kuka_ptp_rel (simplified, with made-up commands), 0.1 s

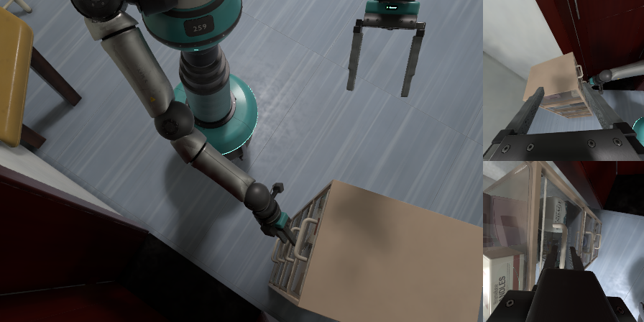R joints 53 -8 -75 30 -137 32 -93, 569 100 604, 52 31 -80, -47 -67 -57, 22. L joints 24 76 25 132 -89 84 1, 372 264 1092, 77 -30 -56, -53 -79 -31, 80. Torso joints 126. Camera 597 -54 1671, -27 8 -96, 28 96 0

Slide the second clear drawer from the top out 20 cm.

R: PTP_REL {A1 0.01, A2 -0.06, A3 0.03, A4 -0.10, A5 0.11, A6 -0.07, A7 -0.16}
R: GRIP(0.4)
